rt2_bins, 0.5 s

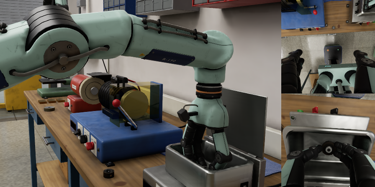R 787 -260 124, 0 0 -100, 0 100 0, 33, tips 0 -28 176, 15 27 177, -15 27 178. L 521 108 454, 0 0 -100, 0 -100 0, 152, tips 0 92 177, 15 -91 178, -15 -91 178. Camera 326 -810 433, 45 88 -18, 89 -45 1

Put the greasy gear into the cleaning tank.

0 128 128 128 128 128 128 170 128 119 129 128 137 128 128 137 128 128 128 128 128 128 128 0 128 128 128 128 128 128 128 128 128
